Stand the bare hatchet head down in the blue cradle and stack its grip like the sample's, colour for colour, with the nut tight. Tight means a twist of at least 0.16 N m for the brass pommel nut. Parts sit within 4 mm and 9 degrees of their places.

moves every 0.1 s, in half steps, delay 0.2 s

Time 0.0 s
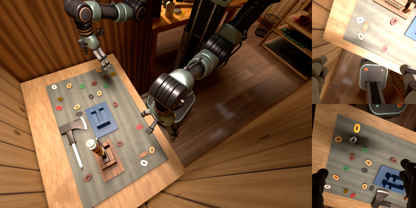C560 R436641391500600500580500440126t500425646i512574647m488574647e481608451 L511634303500600500420500560126t500575645i512426647m488426647e562593362

R501498501 L501498501
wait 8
R506500503t500501500i500499500m500499500 L504500502500502500500t500499500i500501500m500501500
R516514512501504499500t500509500i500491500m500491500 L515508502498512504500t500491500i500509500m500509500
R531532525503508500500t500512500i500488500m500488500 L527518503497526508500t500488500i500512500m500512500
R548550540506514500500t500511500i500489500m500489500 L542532502495542510500t500489500i500511500m500511500
R564566552507516499500t500508499i500490499m500490499 L554540502494556511500t500492500i500511500m500511500
R571574560507518499500t500506500i500489500m500489500 L561548501492564515500t500493500i500511500m500511500
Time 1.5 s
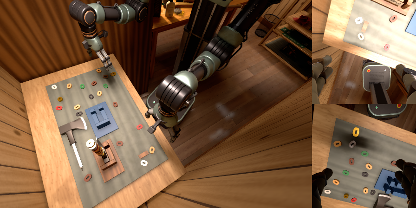C560 R439645394501600502577501437111t500435646i512563647m488563647e484610453 L514637303496600499428498570112t500565646i512436647m488436647e565596363

R577582563507520496500t500506500i500489500m500489500 L564552501491570517500t500494500i500511500m500511500
R578586564509522498500t500506500i500488500m500488500 L566554501491572517500t500494500i500511500m500511500
R577586566509522498500t500507500i500489496m500489496 L565554503489572515500t500494500i500511500m500511500
R576586566509522498500t500508499i500489491m500489491 L565554503488572516500t500493500i500511500m500511500
R577584566507520499500t500508500i500487485m500487485 L565552506488570516500t500492500i500504500m500504500
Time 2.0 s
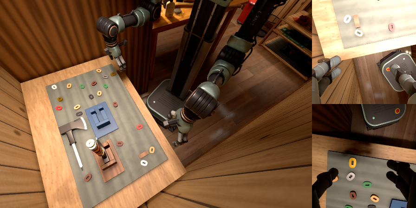C560 R458666410503600508565504424085t500445646i512547647m488547647e502616467 L529650303482598498480499598086t500555646i512452647m488452647e584607367

R577584566507520499500t500509497i500488488m500488488 L564550504488568516500t500491500i500505500m500505500
R577586566507522499500t500509493i500489492m500489492 L562548505489566515500t500491500i500504500m500504500
R574586565508522500500t500509490i500497497m500497497 L555542504491560514500t500491500
R578590567510522499500t500513487i500496499m500496499 L549538503490554512500t500495499i500507499m500507499
R574586565507522499500t500511490i500497500m500497500 L538530503491542511500t500498500i500501500m500501500
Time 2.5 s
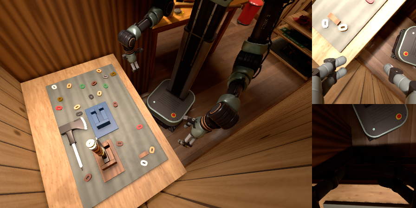C560 R478689427507599514549509413052t500459641i512528631m488528631e519616479 L545663304468595503540510591065t500543646i512461647m488461647e607610368

R574586565507522499500t500509494 L531524504494532508500t500493499i500505499m500505499
R565576559506520500500t500506498 L517510504497518506500t500499500i500498500m500498500
R557566551506516500500t500498503i500496499m500496499 L506502503499506501500
R546552539504514502500t500502500i500499500m500499500
R537542531503510500500
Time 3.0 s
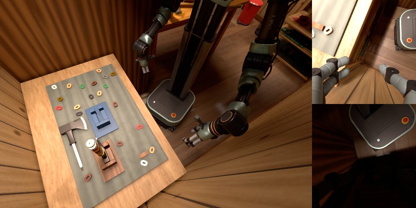C560 R497710443511597520532516407035t500473629i512525631m488525631e530613486 L553670304463592508563519575054t500536645i512465646m488465646e616609367

R520524519501506501500
R507506507i500501500m500501500
R501498501500500500500
hold
hold
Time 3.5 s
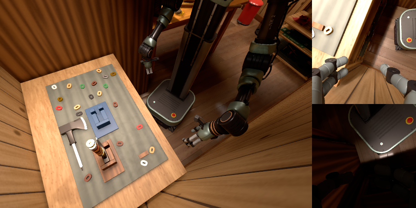C560 R503718448511597521526518405033t500474629i512524631m488524631e532612487 L553670304463593508563519575058t500538646i512463646m488463646e616609367

hold
hold
R500498503 L501496504
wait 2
R499500501
hold
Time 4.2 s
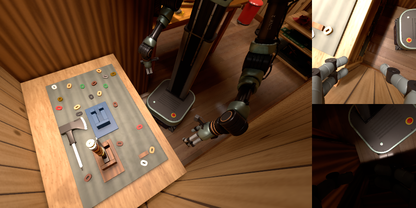C560 R503718448511597521526518405033t500475629i512524630m488524630e532612487 L553670305463593508563519576058t500538646i512463646m488463646e616609368

B500500498
B502501492
B504502483
B506503474
B508504465
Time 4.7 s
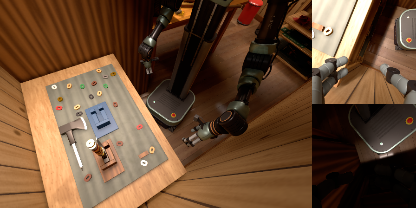C560 R503718448512597521526518405033t500475629i512524630m488524630e532612487 L552669305463593508563519575058t500538646i512463646m488463646e616609367

B510505457
B512505449
B514505442
B515506436
B516507429
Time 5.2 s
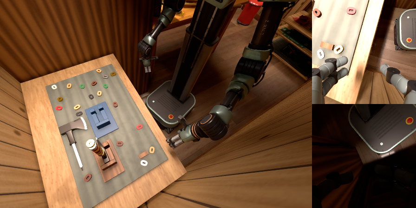C560 R502718452514597520512518402033t500475629i512524630m488524630e537612487 L531669303465593513573519566058t500538646i512463646m488463646e603609356

B517507425
B519508421
R501498503 B520508417
B520508415
B520508415
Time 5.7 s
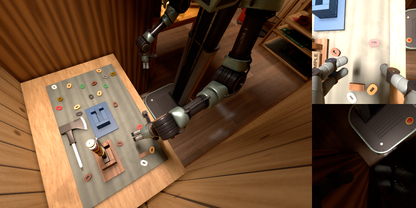C560 R502718460519597515487518402033t500475629i512524630m488524630e544612485 L492669309469593522587519545058t500538646i512463646m488463646e575609342

B520508415
B520508415
B520508416
B518508421
B518507423
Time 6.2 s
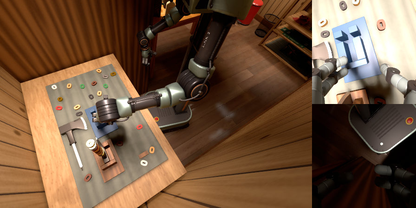C560 R505718469523597509458518411033t500475629i512524630m488524630e552612480 L449670328477593530597519516058t500538646i512463646m488463646e538609334

B517507427
B516507433
B513506440
B512505447
B510504456
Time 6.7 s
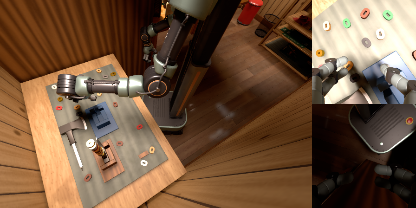C560 R509718476524597502436518425033t500475629i512524630m488524630e558612474 L417670355486593535598518490058t500538646i512463646m488463646e505609337

B508504465
B506503473
B504502482
B502501490
hold
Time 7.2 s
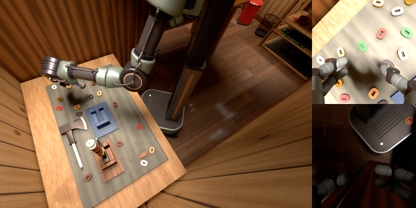C560 R512718480524597499425518436033t500475629i512524630m488524630e560612470 L403670374492593537595518475058t500538646i512463646m488463646e487609343

hold
L504498475496508501500
L505502446493518504500
L505504414491530505500
L506506392487538506500
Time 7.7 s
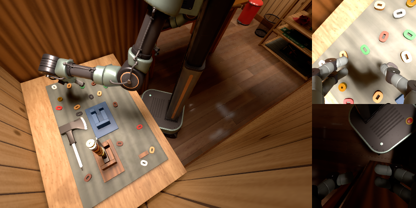C560 R513718480524597498424518437033t500475629i512524630m488524630e560612469 L402669374493593536594519471058t500538646i512463646m488463646e485609343

L507506377485544507500
L510508372485546507500
L510506372485546507500
L510506379484546510500
L510510398486542509500
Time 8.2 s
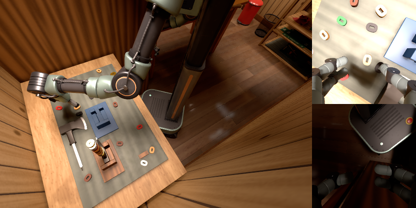C560 R513718480524597498424518437033t500475629i512524630m488524630e560612469 L404672346498596528578519440058t500538646i512463646m488463646e483602329

L511518418488536508500
L508526449492526507500
L506532475493516504500
L504520494
L502506499498502501500
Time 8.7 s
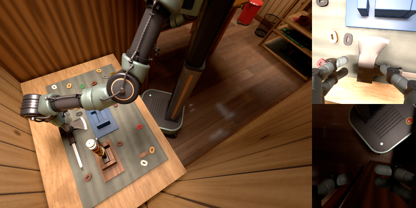C560 R513718480524597498424518437033t500475629i512524630m488524630e560612469 L406676321499598518552516416058t500538646i512463646m488463646e482596322

hold
hold
hold
hold
L501496504
hold
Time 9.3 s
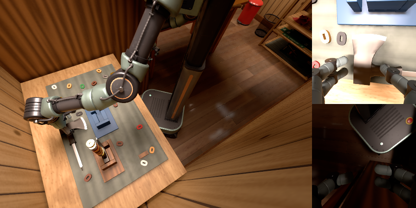C560 R513718480524597498424518437033t500475629i512524630m488524630e560612469 L406679320499599516549515414058t500538646i512463646m488463646e481597323

hold
hold
L501504502
L499510503
L497522505
L497530505
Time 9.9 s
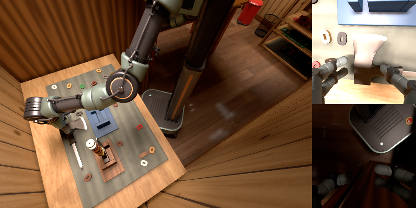C560 R513718480524597498424518437033t500475629i512524630m488524630e560612469 L406680320499599516549515414058t500538646i512463646m488463646e481597323

L500534506
L502530506
L502522506
L501514504
hold
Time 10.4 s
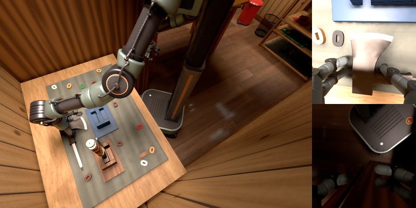C560 R513718480524597498424518437033t500475629i512524630m488524630e560612469 L405687321499599516549515414058t500538646i512463646m488463646e477598329

L503500501
hold
hold
Lt500492500i500508500m500508500
Lt500488500i500512500m500512500
Lt500488500i500512500m500512500
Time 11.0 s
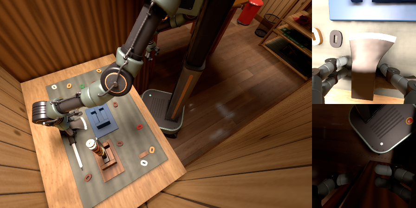C560 R513718480524597498424518437033t500475629i512524630m488524630e560612469 L405689322499599516549514414058t500538645i512463646m488463646e476598330

Lt500497500i500502500m500502500
Lt500489497i500508498m500508498
Lt500476491i500517495m500516495
Lt500469487i500523492m500522492
hold
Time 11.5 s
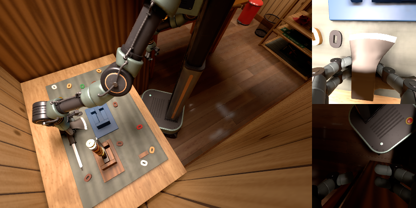C560 R513718480524597498424518437033t500475629i512524630m488524630e560612469 L405690322499599516549514414039t500529645i512472646m488473646e476598330

Lt500469487i500526492m500524492
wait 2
L499478503m500524492
L498458507500498500500
L497440528497498497500
L500436557496498493500
L503438585494496489500
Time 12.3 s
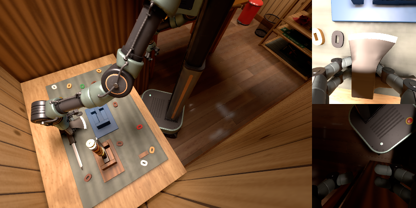C560 R513718480524597498424518437033t500475629i512524630m488524630e560612469 L405687322499599517550515414037t500528645i512473646m488474646e477598329

L507454601491494486500
L507468609489492485500
L510478613491490486500
L521480607494488487500
L531482606494486489500
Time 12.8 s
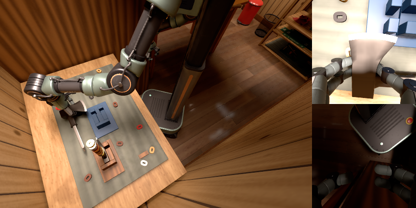C560 R513718480524597498424518437033t500475629i512524630m488524630e560612469 L406676343509599511554505416037t500528645i512474646m488474646e479603336

L541484602496484489500
L546486599496482489500
L552488599496480487500
L554490598496478487500
L553492594493476485500
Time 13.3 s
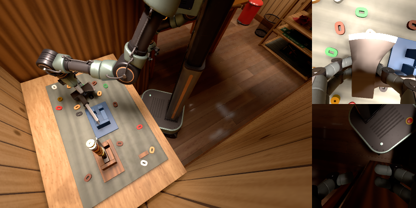C560 R513718480524597498424518437033t500475629i512524630m488524630e560612469 L413674370518598510565495424037t500528645i512474646m488474646e482610353

L551490597490474484500
L551492595490472482500
L550492591492472482500
L546494586498472482500
L539494573502474482500
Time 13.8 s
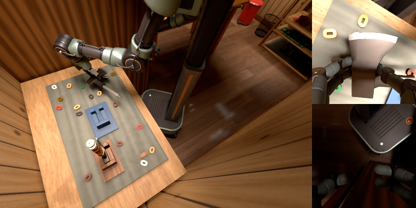C560 R513718480524597498424518437033t500475629i512524630m488524630e560612469 L427673394529595509579482441037t500528645i512474646m488474646e488613371

L532494557507480483500
L524494540508484485500
L513494521
hold
L500492500499500498500
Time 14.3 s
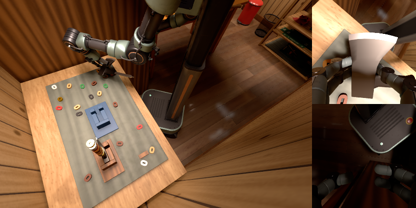C560 R513718480524597498424518437033t500475629i512524630m488524630e560612469 L436673412540590519586471457037t500528645i512474646m488474646e490613381

hold
hold
hold
hold
L501494497
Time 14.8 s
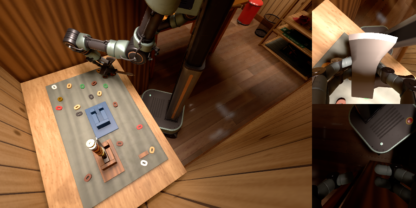C560 R513718480524597498424518437033t500475629i512524630m488524630e560612469 L437673413541589520586470458037t500528645i512474646m488474646e489613381

L503494497
hold
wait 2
B500501502
B499503509
B497505520
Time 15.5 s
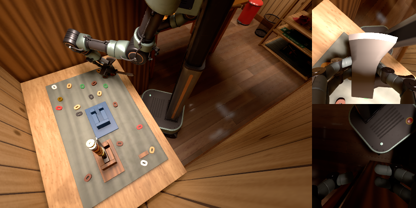C560 R513718480524597498424518437033t500475629i512524630m488524630e560612469 L437674413541589520586470458037t500528645i512474646m488474646e490613381

B495508532
B493512542
B492515551
B490517560
B489518567
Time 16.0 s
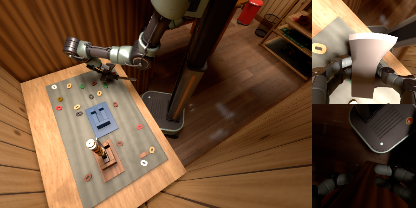C560 R508718473524597501431518430033t500475629i512524630m488524630e557612467 L440673399539589524589470467037t500528645i512474646m488474646e494613373

B488519574
B488520579
B487521582
B486522584
B486523584
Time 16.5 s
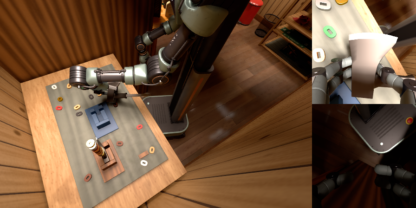C560 R500718452523597507451518415033t500475629i512524630m488524630e550612459 L453674363531589534595470491037t500528645i512474646m488474646e511613353

B487522581
B487521580
B488519575
B489518569
B490517562
